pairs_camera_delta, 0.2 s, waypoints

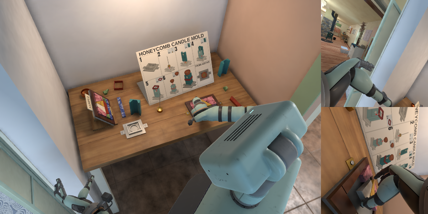R 215 -5 1329, 42 24 87, -35 -84 40, 42, tips 12 2 105, 12 76 105, 5 36 62. L -266 228 771, -21 -57 79, 98 -8 21, 81, tips 13 10 103, 18 -89 104, 3 -89 105. Base. Camera 1077, 0 -61 -79

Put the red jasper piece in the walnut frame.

R: position x=-7 y=-16 z=+14 rotation rx=-0.5 ry=+0.1 rz=-0.1 grip=+1 thumb thumb_x=+0 thumb_y=+0 thumb_z=+0 index index_x=+0 index_y=-1 index_z=+0 middle middle_x=+0 middle_y=+0 middle_z=+0 | L: position x=-1 y=+0 z=+0 | base forward=+0 left=+0 turn_left=+0.0
